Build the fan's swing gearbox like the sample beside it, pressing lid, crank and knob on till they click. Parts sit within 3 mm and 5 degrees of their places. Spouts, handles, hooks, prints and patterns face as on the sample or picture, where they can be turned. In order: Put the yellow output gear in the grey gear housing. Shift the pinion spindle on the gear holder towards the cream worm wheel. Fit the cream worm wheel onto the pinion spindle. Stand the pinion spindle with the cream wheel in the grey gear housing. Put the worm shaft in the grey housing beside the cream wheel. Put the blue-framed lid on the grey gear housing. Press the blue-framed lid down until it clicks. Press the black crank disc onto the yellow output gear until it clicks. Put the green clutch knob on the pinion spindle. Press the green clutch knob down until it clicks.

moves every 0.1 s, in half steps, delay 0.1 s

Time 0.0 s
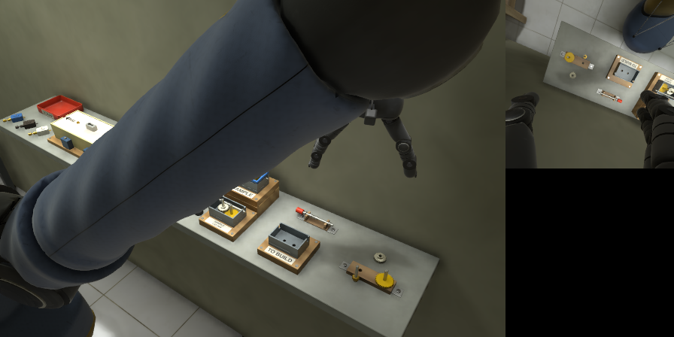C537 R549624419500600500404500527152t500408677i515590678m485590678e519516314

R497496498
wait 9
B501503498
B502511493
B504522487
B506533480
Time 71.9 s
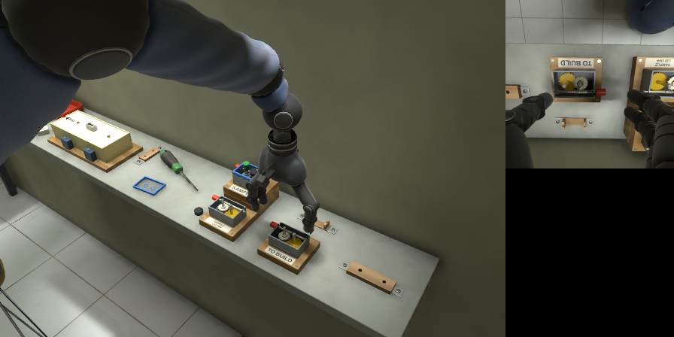C537 R509666431500600500419500559116t500430677i515568678m485568678e461526346

R405490553499458502500i500487500m500488500e491478533
R403496553499454502500t500507500i500487500m500488500e509506519
R405498553501452502500t500504500i500488498m500488500e514512516
R405500553501448502500t500504500i500488493m500488495e517514523
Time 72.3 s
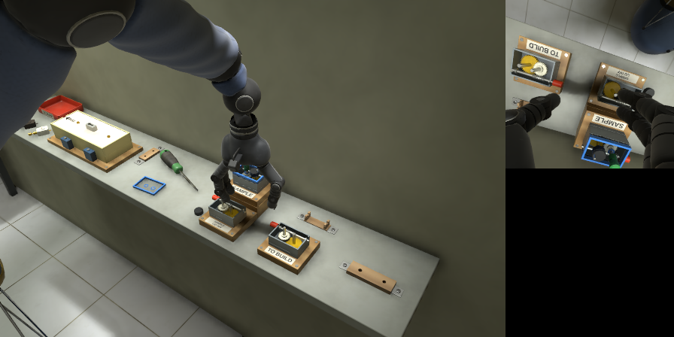C537 R489665443501600500405501531088t500442677i515552678m485553678e458521351

R404496555500446500500t500506500i500493496m500489491e519516528
R403496555500446500500t500509499i500495494m500494493e515508537
R403496555501446502500t500512492i500498496m500497495e519514538
R403498555501444502500t500503499i500498498m500499499e520516543
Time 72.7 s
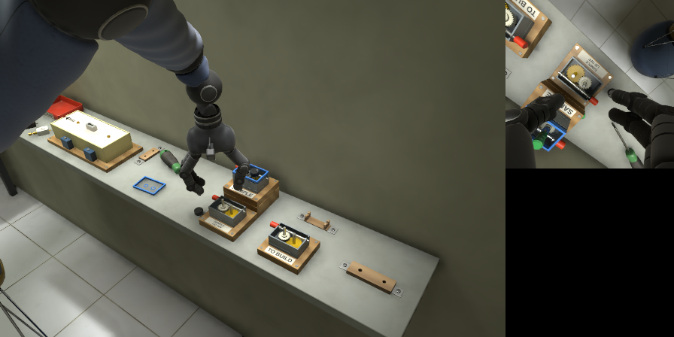C537 R469664455501600500400501490068t500450676i515541671m485541670e460521359

R405500553501444502500t500503502i500496498m500496498e525526546
R405500553501446502500t500503495i500500499m500500499e528530551
R405504553499448502500t500505497i500499500m500499500e530534558
R404510555499450502500t500507497i500497500m500497500e532540567
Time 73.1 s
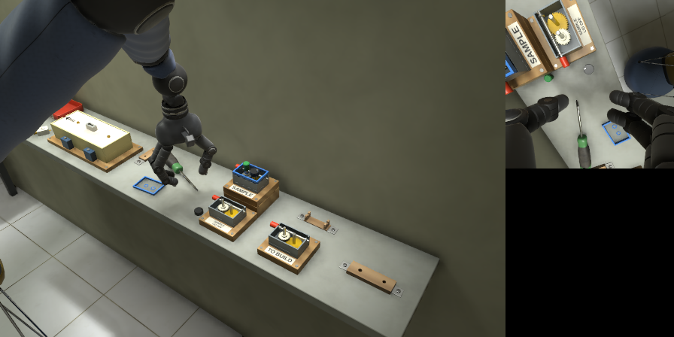C537 R449665466500600500413500451059t500457672i515539669m485538668e464524370

R407520554501452502500t500500497i500501500m500502500e521530578
R412530551501454502500e503512588
R415540548501460502500i500503500m500503500e493506595
R420546543501466502500e493512595
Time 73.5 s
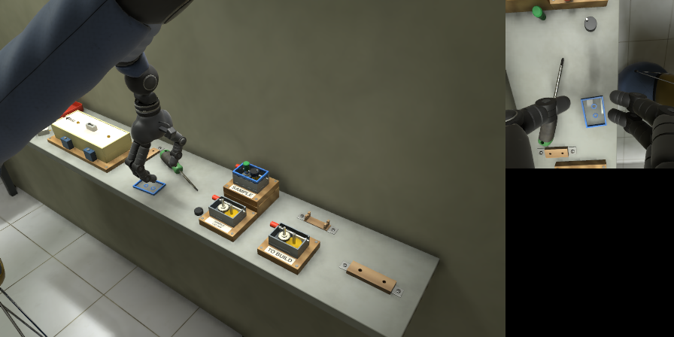C537 R429671478500600499436500423058t500459668i515539669m485540669e467528389

R439544533502472501500e505526576
R464540519502484501500e524548544
R484528506501494502500e531552515
R496512499e521532499
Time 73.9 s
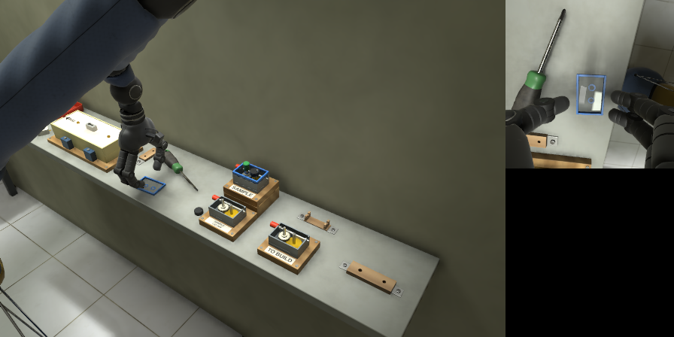C537 R418680484500600499450499413059t500458668i515540669m485540669e466532407

R498500499502500501500e509514496
hold
hold
R496510499500498500500e516530500
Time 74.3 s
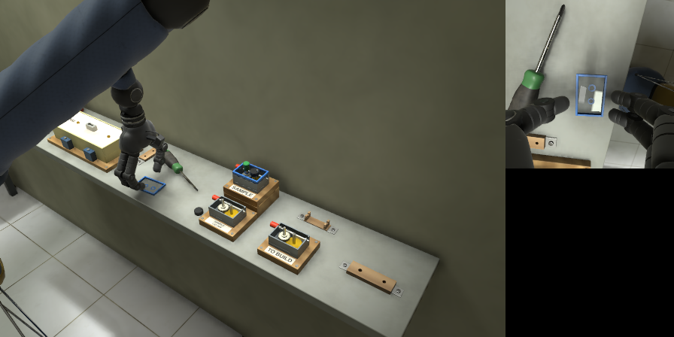C537 R418681484500600500450500413059t500458668i515540669m485540669e469536408

R497522495e529552501
R499526496e526548503
R498522499501500498500t500502497i500498497m500498497e514528508
R496514499t500503499i500498500m500498500
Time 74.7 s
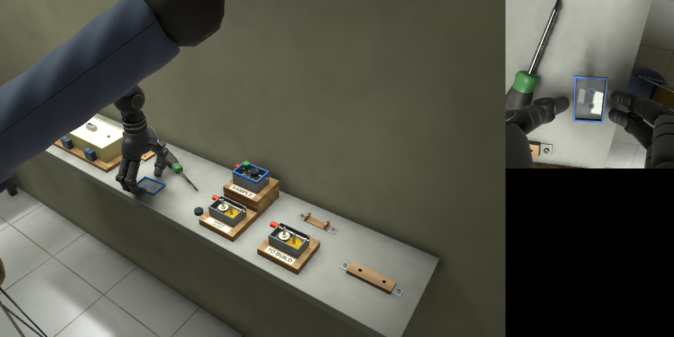C537 R418686484499600500451500413059t500458667i515540669m485540668e473543408

R496508499t500501498i500497496m500497496
R496506499t500502499i500499500m500499500
R498506499t500503500i500498499m500498499
Rt500507499i500496499m500495499
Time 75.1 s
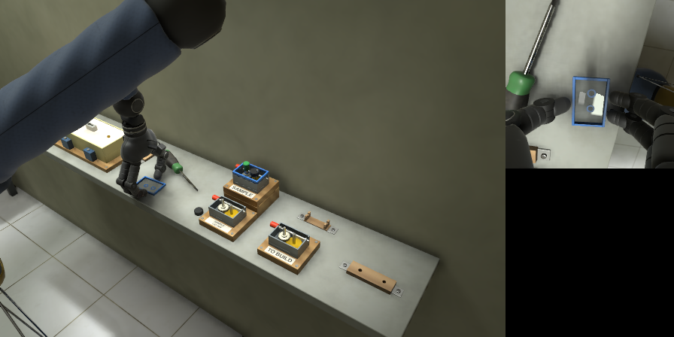C537 R418688484500600500451500413054t500461665i515537666m485537666e473544410

Rt500509499i500493498m500493498
Rt500507498m500495498
Ri500496498m500496498
Rt500505498i500496498
Ri500496498m500496498
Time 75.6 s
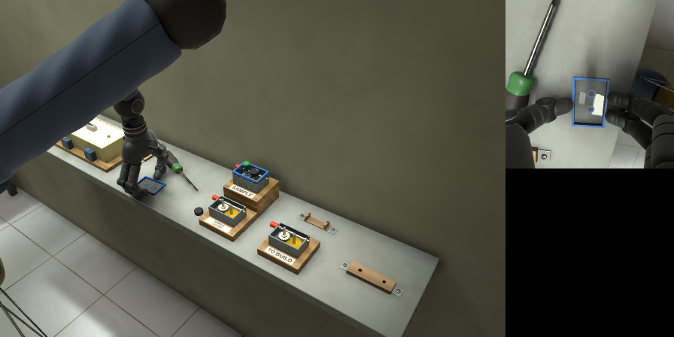C537 R418688484500600501451501413047t500464664i515534665m485534665e473545410

Rt500506497i500496497m500496497
R496500499
Rt500507497
Rm500495498
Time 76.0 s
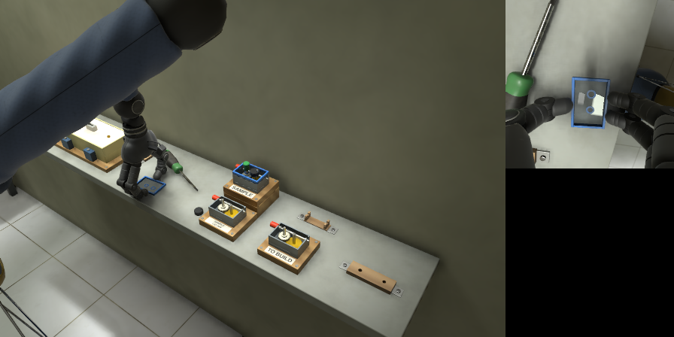C537 R418688484500600500451500413048t500464662i515534663m485534663e473545410

hold
Rt500506497i500495497m500495497
R498494499
R501482496
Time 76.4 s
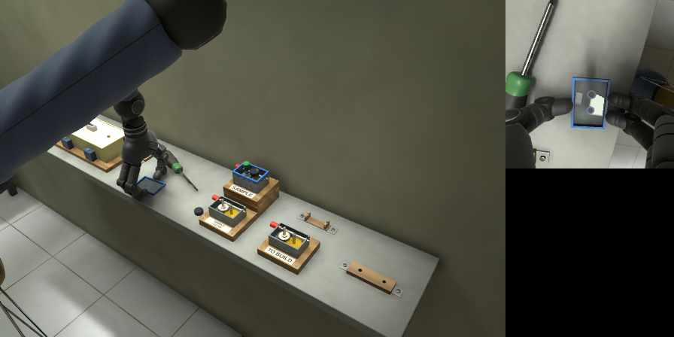C537 R418689484500600500451500413047t500464662i515534663m485534662e473545410

R508468492
R531456477
R553446463500502500500e515492407
R566440454e517498391
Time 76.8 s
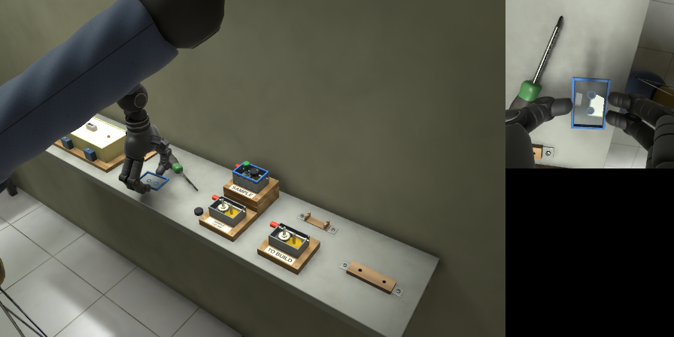C537 R423681480500600500451500413048t500464661i515534662m485534662e473542403

R573440451498502499500e511500389
R576442450498502499500e507502390
R578446448499504498500e504506393
R582454448499504498500e504516400
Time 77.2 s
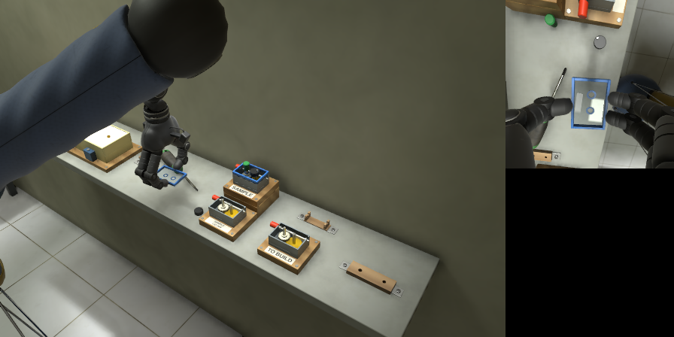C537 R440669470499600501450500414048t500464661i515534662m485534662e476541378

R585464444t500507497i500495498m500495498e505526404
R588476441499504498500e505532410
R591486439499504498500e505538419
R588492441499504498500e504540424
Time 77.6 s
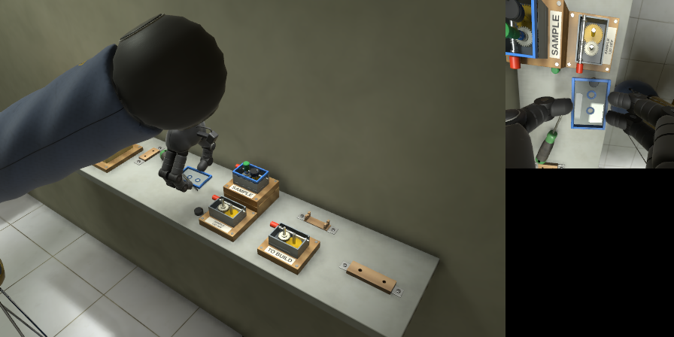C537 R459663457499600501447500415047t500464661i515535662m485534662e477546356

R586496442e495524434
R588498443497504497500e482492445
R590496441e470466457
R591494439499504498500e462450465
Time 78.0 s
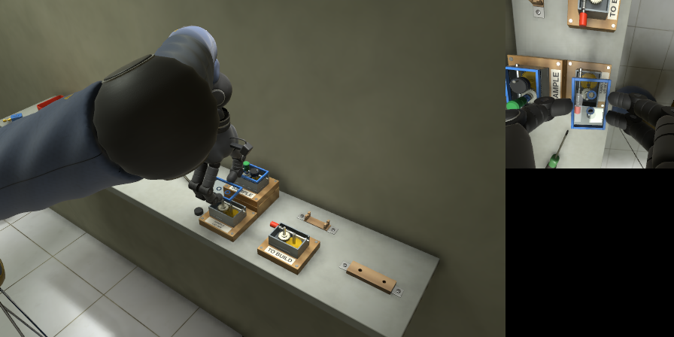C537 R478663445499600500445500416047t500465660i515535662m485534662e475551341

R591494439e465458468
R593496438499504496500e482490468
R593502440e494510469
R588508443499502498500e490492485
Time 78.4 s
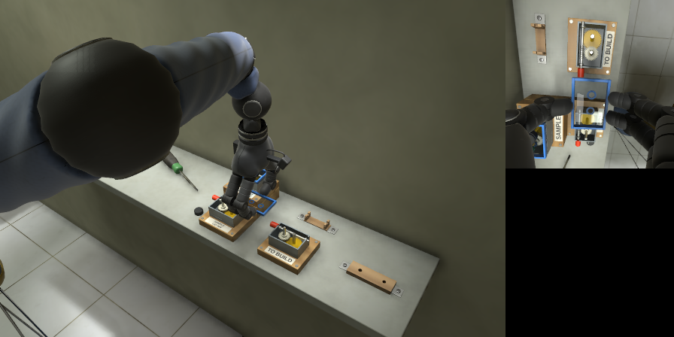C537 R498663432499600500443500418047t500465660i515535662m485535662e469544332

R578514448499502498500e491488495
R551518464e501502498
R526524480
R510516492
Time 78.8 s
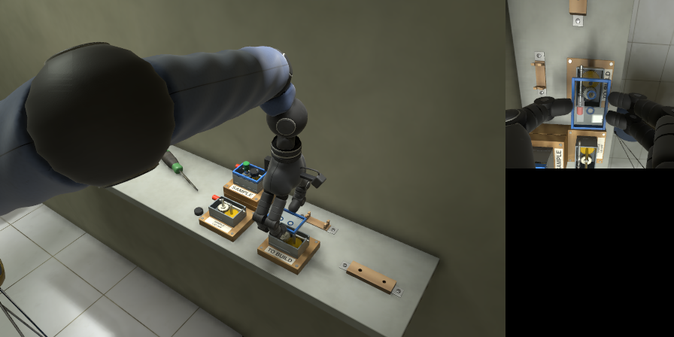C537 R513667423499600500443500418047t500465660i515535662m485535662e467543329

R501504498
hold
R496496499
hold
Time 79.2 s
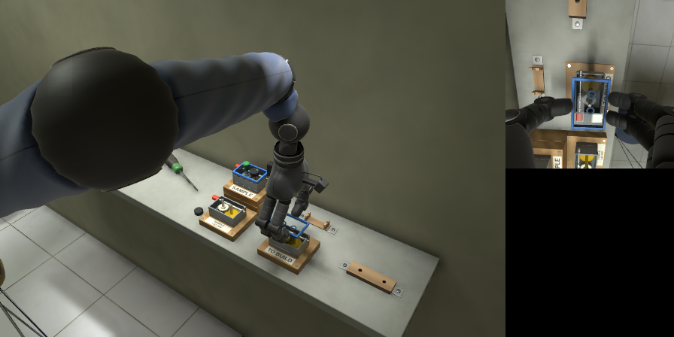C537 R514669422500600500443500418047t500465660i515535662m485535662e468544329

R498500499498500501500
R499504502493500502500
R499508502
R498506501
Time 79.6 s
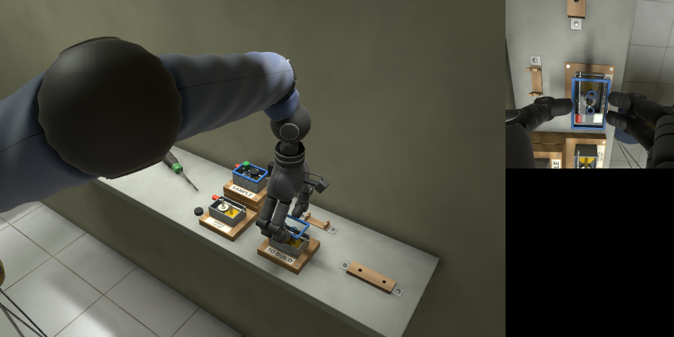C537 R514670422499600497443497418047t500465660i515535662m485535662e468543332

R497506497
R497506497
R498506499
R498506501
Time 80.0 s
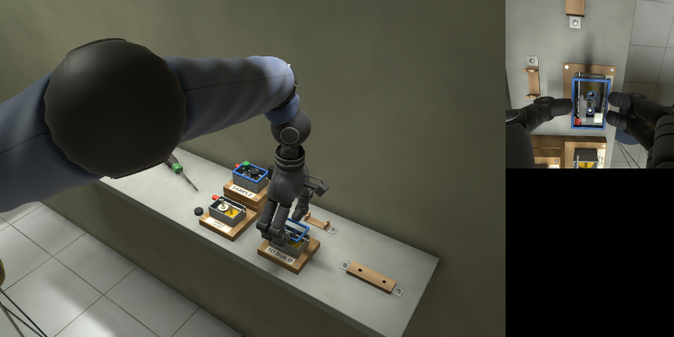C537 R514672422499600497443497418047t500465660i515535662m485535662e469544333

R498506501
R496508499
R496508499
R496506499
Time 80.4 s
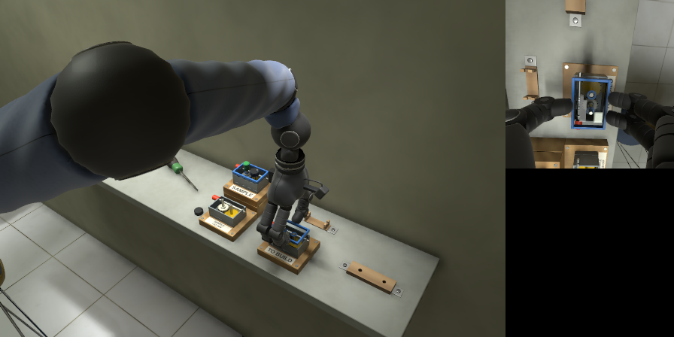C537 R514675422499600497443497418047t500465660i515535662m485535662e470545334

R498506499
R498506499
R496504499
R496496499
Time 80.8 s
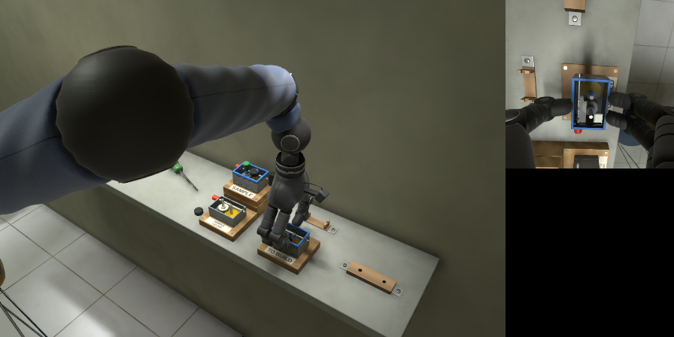C537 R514676422499600497443497418047t500465660i515535662m485535661e470546334

hold
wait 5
Rt500511496i500491497m500491497
R496500501t500515494i500488496m500488496
R496504501
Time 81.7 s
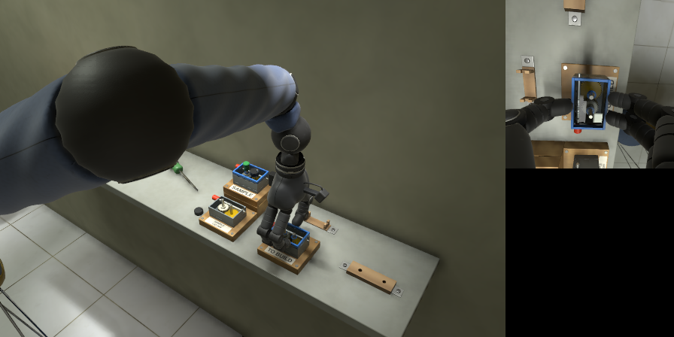C537 R514676422499600497443497418047t500465660i515534661m485534661e470546334

R496506499t500515494i500488496m500488496
R496510499
R496514499
R496516499
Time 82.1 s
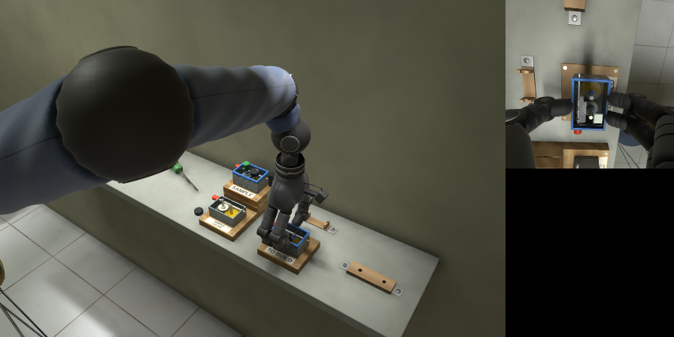C537 R514677422499600497443497418046t500465659i515534661m485534660e471546334

R496520499
R496522499i500487496m500487496
R496526499
R496528499
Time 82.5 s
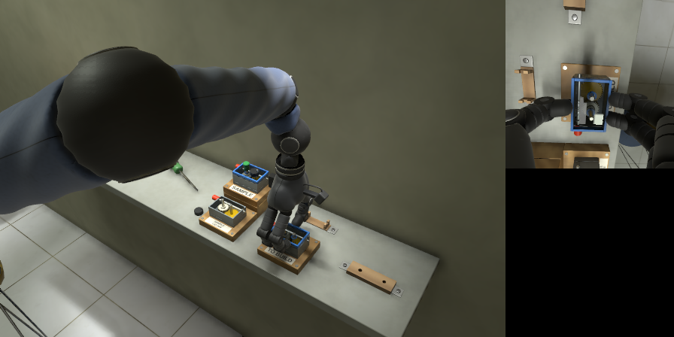C537 R514678422499600497443497418046t500465658i515534660m485534659e471547335

R497526497
R497524497
hold
hold
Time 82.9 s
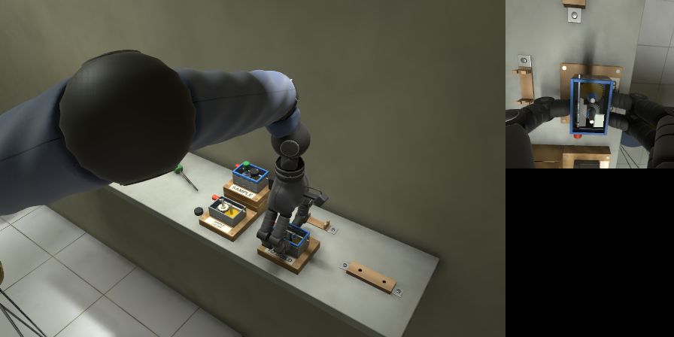C537 R514679422499600497443497418046t500466657i515534659m485534658e472548335

hold
R496506499
R496498499
R496494499
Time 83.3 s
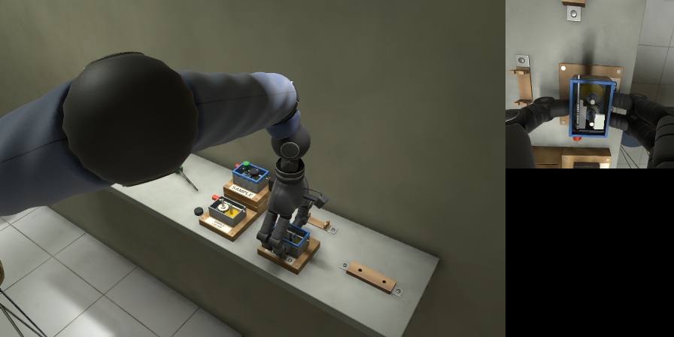C537 R514680422499600497443497418046t500465658i515534659m485534658e472548335

R496490499t500511497i500490497m500490498
R496490499t500504499i500496499m500497499
Rt500500499i500501501m500500501
Rt500498499i500502503m500502503
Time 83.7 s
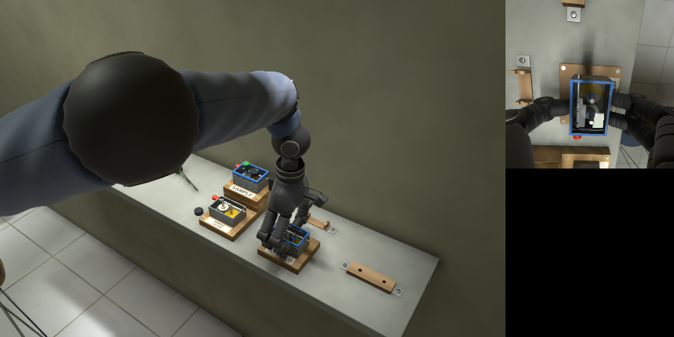C537 R514679422499600497443497418047t500464659i515534660m485534659e471547334

Rt500498500i500503505m500502505
Rt500497505i500504507m500504507
Rt500494509m500504507
Rt500496507m500502504
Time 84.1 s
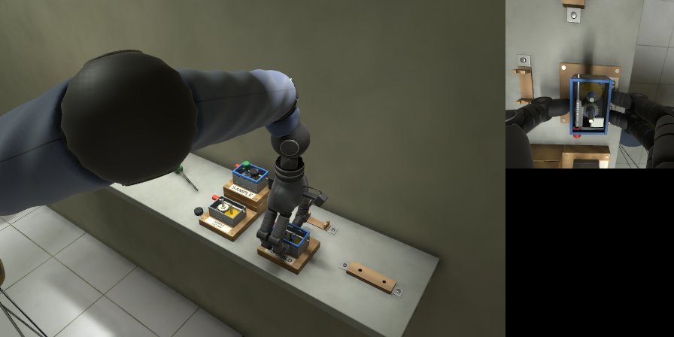C537 R514679422499600497443497418054t500461660i515538666m485538665e471547334

hold
Rt500500501
R498496499t500501500
R498488499
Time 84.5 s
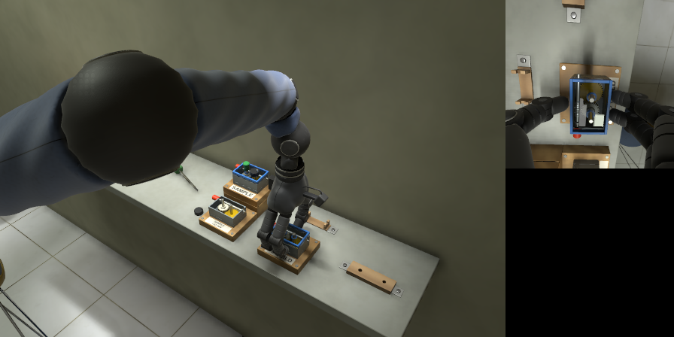C537 R514679422499600497443497418060t500457668i515540668m485540669e471547334

R498478499
R496474499
R496474499502500499500
R497476497504500499500
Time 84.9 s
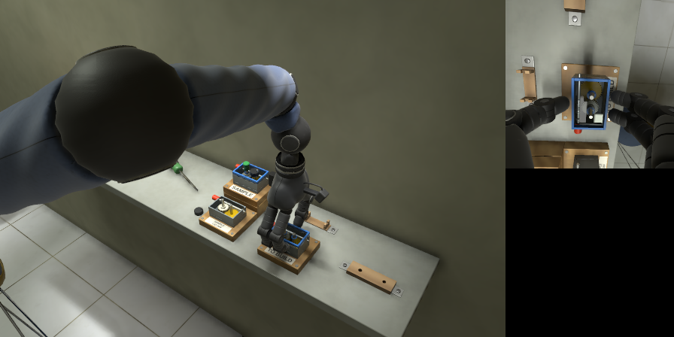C537 R514676422499600497443497418059t500458668i515540668m485540669e470546334

R499478496504500499500
R499486498502500499500
hold
hold
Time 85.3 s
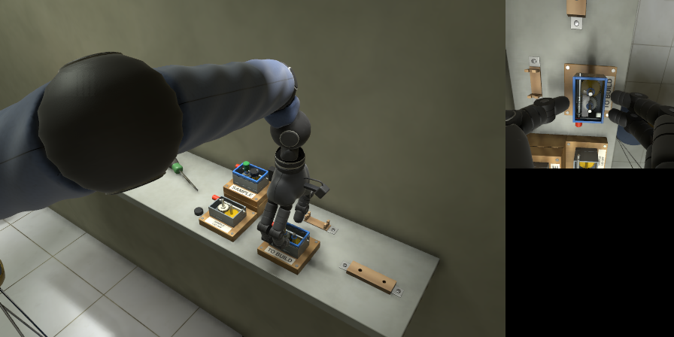C537 R514672422500600500443500418059t500458668i515540668m485540669e469546330

Rt500502497i500496494m500496494
Rt500512491i500488492m500489491
Ri500489493m500489493
Ri500490497m500490497
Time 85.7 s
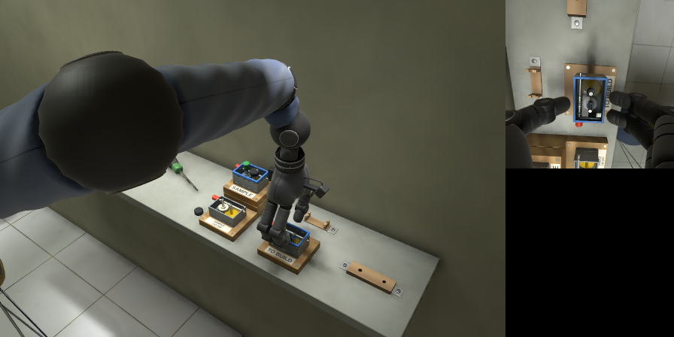C537 R514672422500600500443500418050t500462664i515535663m485535664e469546330

Rt500503498
Rt500502500
Rt500503500
Rt500493503i500498499m500498499
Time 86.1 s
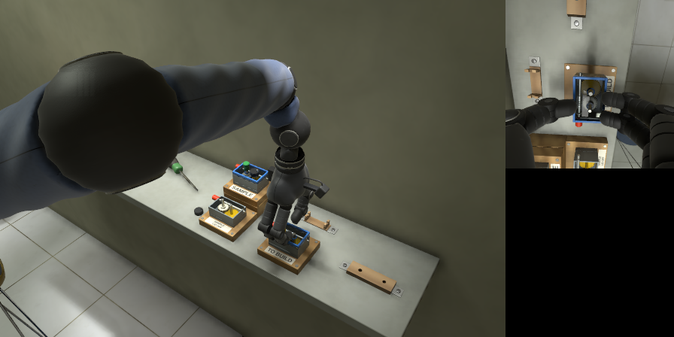C537 R514672422500600500443500418032t500471658i515525660m485525660e469546330

Rt500502500i500500499m500500499
hold
Ri500501500m500501500
hold
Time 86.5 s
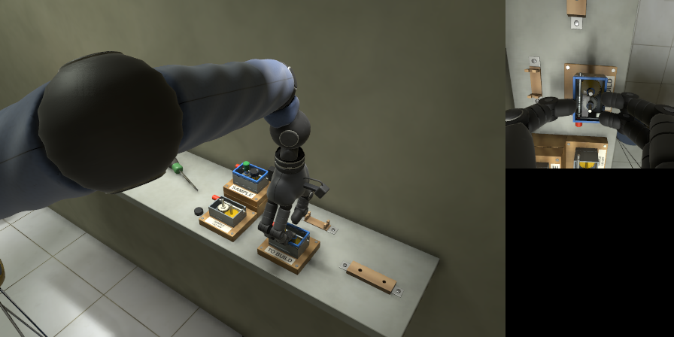C537 R514672422500600500443500418030t500471659i515525660m485524660e469546330

hold
R498500499
R498504499
R496508499
